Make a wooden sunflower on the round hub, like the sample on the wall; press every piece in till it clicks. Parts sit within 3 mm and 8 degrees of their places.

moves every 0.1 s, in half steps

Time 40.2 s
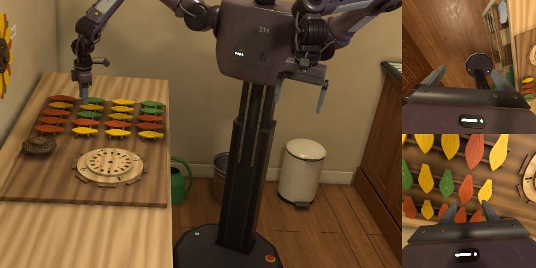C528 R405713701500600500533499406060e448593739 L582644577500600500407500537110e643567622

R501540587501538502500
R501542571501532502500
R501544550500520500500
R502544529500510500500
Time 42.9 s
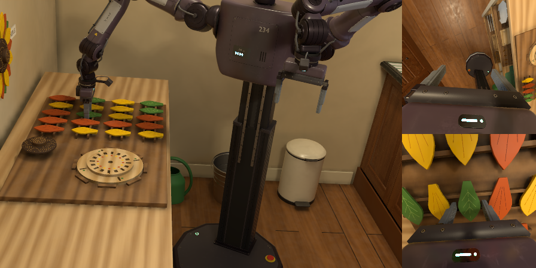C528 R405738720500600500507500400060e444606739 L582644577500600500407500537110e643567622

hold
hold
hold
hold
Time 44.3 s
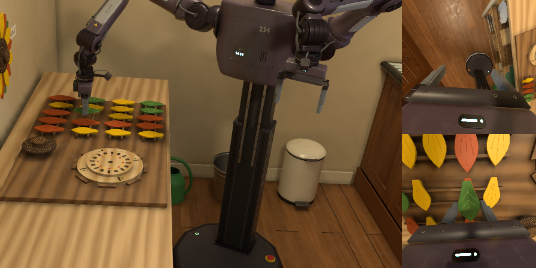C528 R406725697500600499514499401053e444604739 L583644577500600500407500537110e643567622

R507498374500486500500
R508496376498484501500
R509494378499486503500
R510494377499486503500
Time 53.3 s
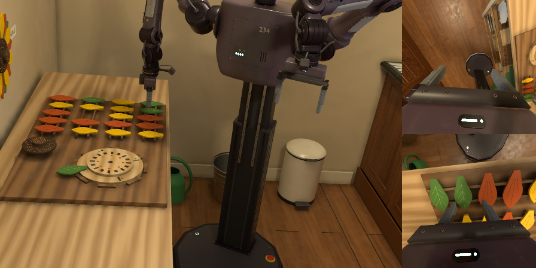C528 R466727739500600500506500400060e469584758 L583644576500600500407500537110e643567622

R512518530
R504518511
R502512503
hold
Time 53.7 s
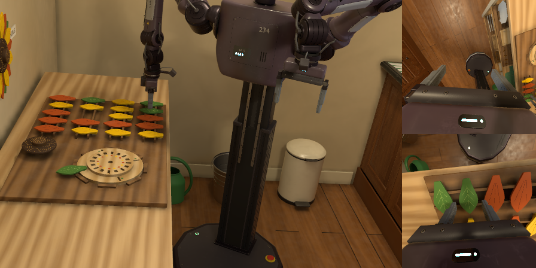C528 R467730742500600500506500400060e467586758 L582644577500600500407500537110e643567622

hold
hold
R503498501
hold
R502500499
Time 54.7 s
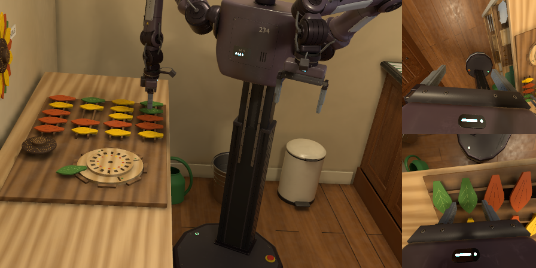C528 R466730741500600500506500400060e467586758 L582644577500600500407500537110e643567622

R504530507
R503534505499498498500
R502528503
R503518501500500500500
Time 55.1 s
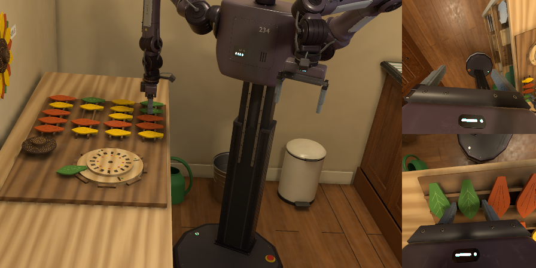C528 R467737742500600500507500400060e462593757 L582644577500600500407500537110e643567622

R503508501
R503502501
hold
R503500501500500500481
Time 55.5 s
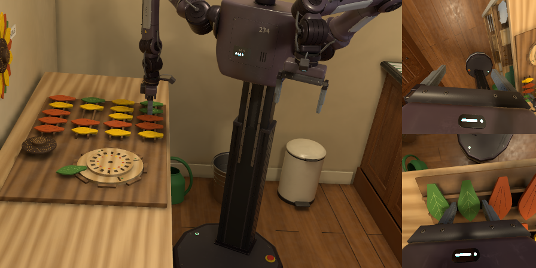C528 R467738742500600500507500400060e461595757 L583644577500600500407500537110e643567622

hold
R501498502
hold
hold
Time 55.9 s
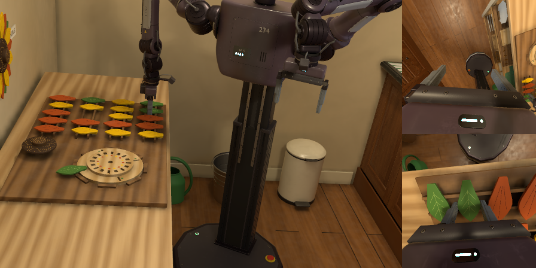C528 R467738742500600500507500400053e461594757 L582644577500600500407500537110e643567622

hold
hold
hold
R503474501
R501446493
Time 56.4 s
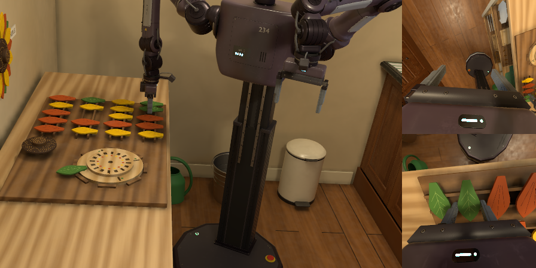C528 R466734742501600500507500400053e462592757 L582644577500600500407500537110e643567622

R493438463500492500500
R484446428500482500500e519470496
R476468401500468500500e489504493
R471490385500456500500
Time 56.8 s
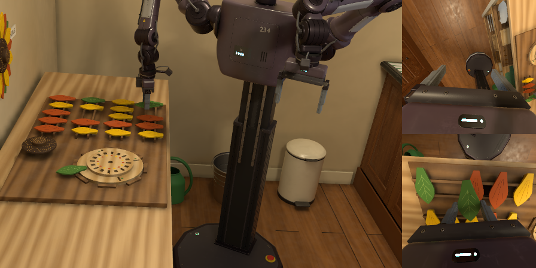C528 R462725724500600500525500403053e466586756 L583644577500600500407500537110e643567622

R475500379500450500500
R480500380500450500500
R489498380498448501500
R497496377499448503500
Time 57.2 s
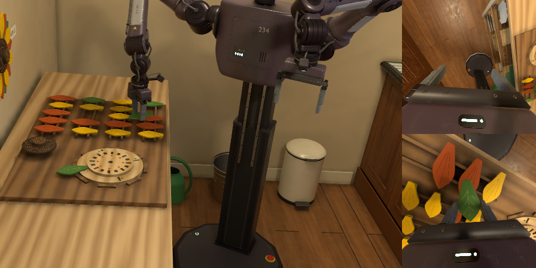C528 R459725697500600500560500420053e453599750 L582644577500600500407500537110e643567622

R500496375501448502500
R500498375500448500500
R499498376500448500500
R500498378500450500500
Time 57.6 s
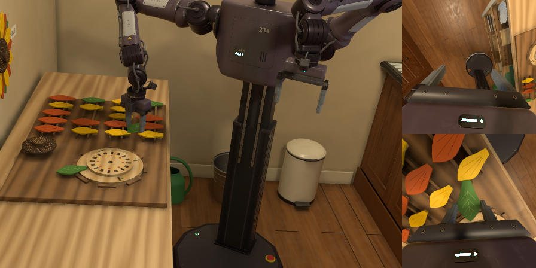C528 R459725669501600500587500450053e441620735 L582644576500600500407500537110e643567622

R501498377498450501500
R501498377499448503500e485580393
R501498377501448502500e491556383
R501496377500448500500e499530376
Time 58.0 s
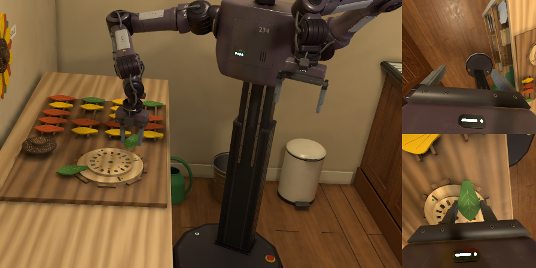C528 R459725642501600500599499488053e437637712 L582644577500600500407500537110e643567622

R501496377498448501500e505504375
R501496377498448501500e513482373
R500496383499450503500e523470374
R498498388499454503500e532472383
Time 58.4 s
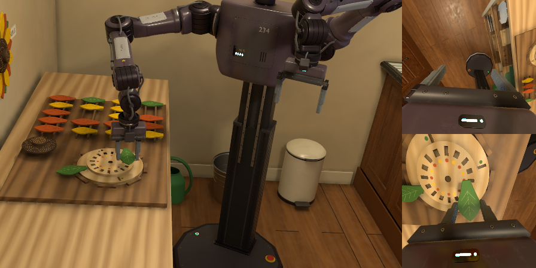C528 R459725615500600501596500527053e441634685 L582644576500600500407500537110e643567622

R498504400498462501500
R500512415498472501500
R501530442498484501500
R501544469498494501500
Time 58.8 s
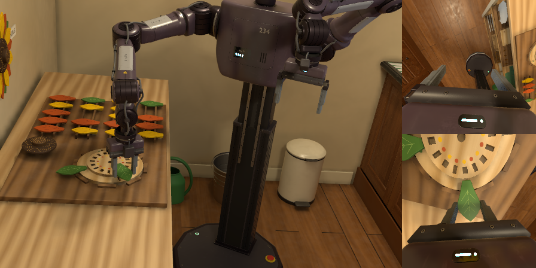C528 R459730598500600500590500544053e449634667 L583644576500600500407500537110e643568623

R500544491
R501532502
R502516503
R502504503
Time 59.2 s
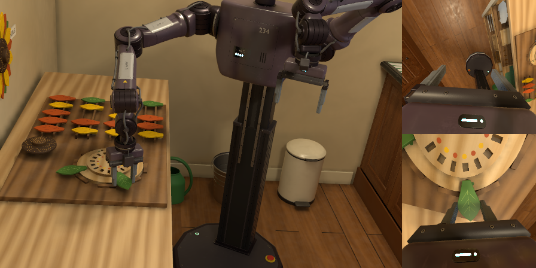C528 R459736597500600500590500544053e451638665 L583644577500600500407500537110e643568623

hold
R501498502500498500500
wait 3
R502498503
R502500503
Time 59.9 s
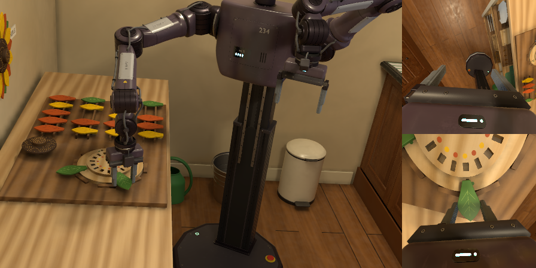C528 R459736597500600500589500545053e452638665 L583644576500600500407500537110e643568623

R500504504
R500508504
R501510502
R501510502
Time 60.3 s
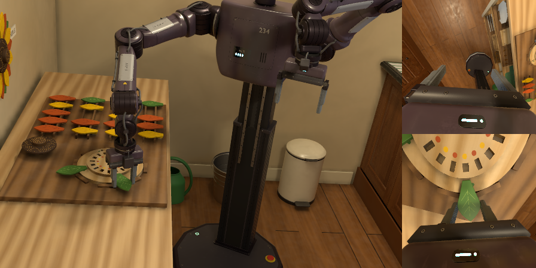C528 R459737597500600500589500545053e452638665 L583644576500600500407500537110e643568623

R502508503
R500506504
R499504503
hold
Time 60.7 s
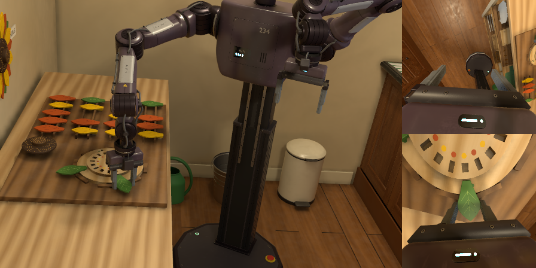C528 R459739597500600500589500545053e452639665 L583644576500600500407500537110e643568623

hold
R501498502500500500510
R501498502500500500509
hold
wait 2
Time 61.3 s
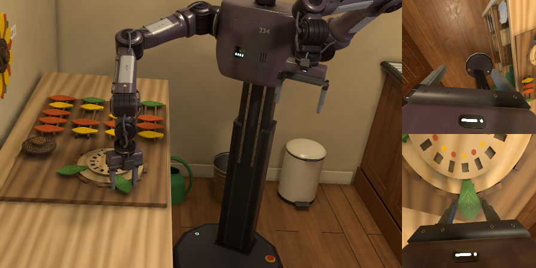C528 R459739597500600500590500544062e452639665 L583644576500600500407500537110e643568623

hold
R500490504
R500472504
R497466511500500500460
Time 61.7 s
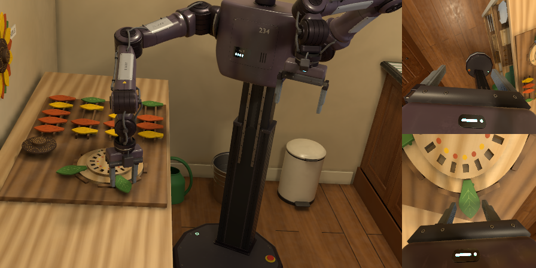C528 R459735597500600500590500544055e451638665 L583644576500600500407500537110e643568623

R492474523500500500460
R487486530500500500460
R487494533500500500467
R487502530
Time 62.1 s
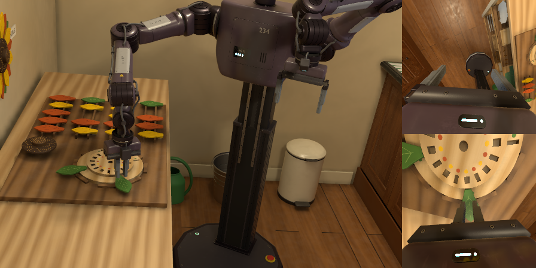C528 R456733604500600500590500544009e447636671 L583644577500600500407500537110e643568623

R490506527
R493508520
R496510514
R499514507
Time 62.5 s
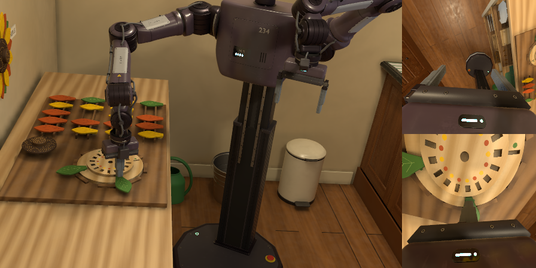C528 R454735607500600500590500544000e445637675 L583644576500600500407500537110e643568623

R500520504
R502524503e507504489
R501526502
R502532503
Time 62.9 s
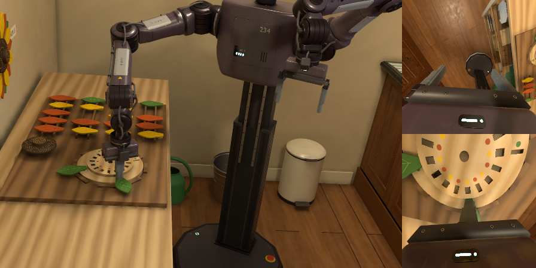C528 R454737607500600500590501544000e446637674 L583644577500600500407500537110e643567623

R501532502
hold
hold
hold
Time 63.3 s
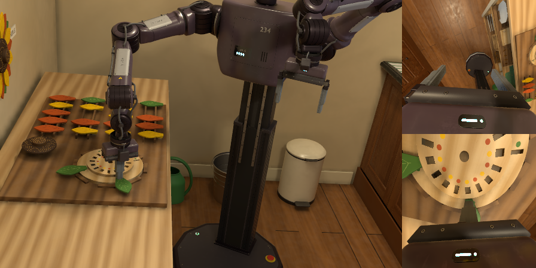C528 R454737607500600500590500544000e447637673 L583644577500600500407500537110e642568622

R500496504500502500540
R499462510500504500540
R489432536497514499540
R480424574497526499540
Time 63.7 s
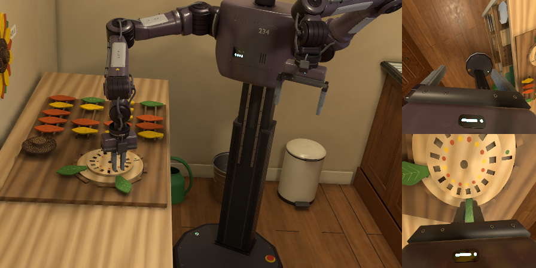C528 R452729611500600500593500537024e443634679 L582645575500600501407500537110e643568623

R472450604500536500540
R467482616500544500529
R463500618500548500500
R462504616502548499500
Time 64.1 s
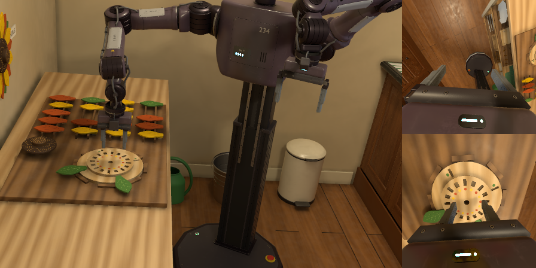C528 R444724637500600499600500505060e437630703 L583644577500600500407500537110e643568623

R463502613502546499500
R462500616500546500500
R464498619500548500500
R465498621500548500500
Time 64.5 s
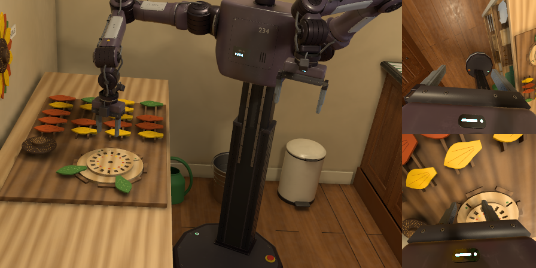C528 R434725662500600500595500468060e438625727 L582644577500600500407500537110e643568623

R466500618499546498500
R465502617499546498500
R464500615500548500500e538472571
R464500615502548499500e541480569
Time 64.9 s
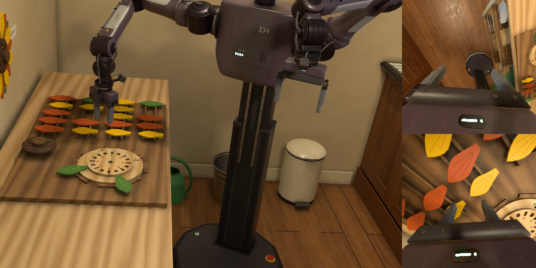C528 R426725688500600500577500437060e446618746 L582644577500600500407500537110e643567622

R464500615500546500500
R465500617500546500500
R466498618500546500500
R464498615501546502500
